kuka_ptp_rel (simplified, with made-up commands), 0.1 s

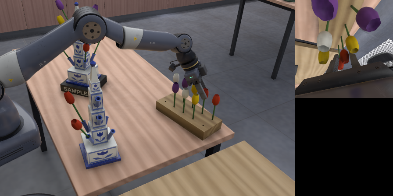R joints 24 70 32 -21 54 45, 716 -368 146, 26 -44 -86, 87 50 1, 34. Torso joints 527. Base. Camera -129 -887 759, 59 58 -56, 72 -70 3

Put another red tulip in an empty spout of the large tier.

PTP_REL {A1 0.10, A2 0.41, A3 -0.45, A4 0.06, A5 0.00, A6 -0.13}
GRIP(29.9)
